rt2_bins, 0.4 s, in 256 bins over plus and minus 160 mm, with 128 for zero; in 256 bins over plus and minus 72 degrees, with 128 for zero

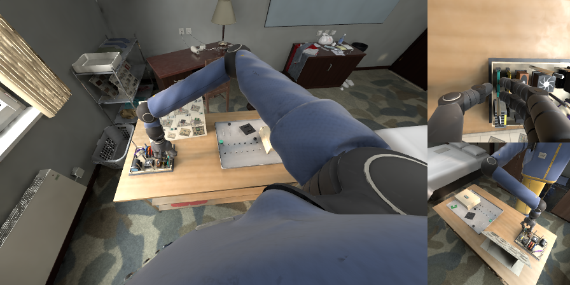R 667 31 881, 3 4 -100, 37 93 4, 12, tips 0 -24 177, 15 10 178, -15 12 177. Base. Head -26 53. Camera 126 -36 1650, 54 -26 -80, -43 -90 0

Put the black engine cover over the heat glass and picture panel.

0 128 107 177 129 128 124 234 128 128 128 128 128 128 128 128 128 128 128 128 128 128
